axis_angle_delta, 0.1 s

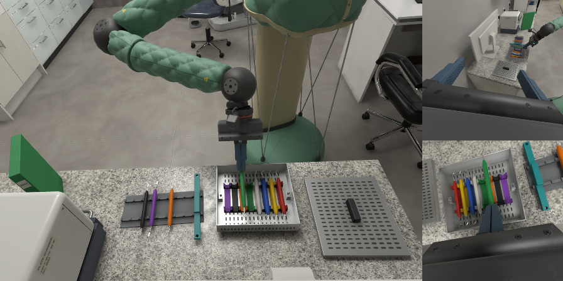R 571 -495 77, 54 -17 -82, -29 -96 1, 0. L 810 67 444, 10 -92 -37, -95 2 -31, 110. Base. Camera 955 -643 643, -65 13 -75, 28 96 -8

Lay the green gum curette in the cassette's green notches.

right position: 0.4 1.9 -0.5; rotation: 0.39 0.00 -0.92 0.4; gripper: 0.0
left position: 0.0 0.0 0.0
base: 0.0 0.0 0.0
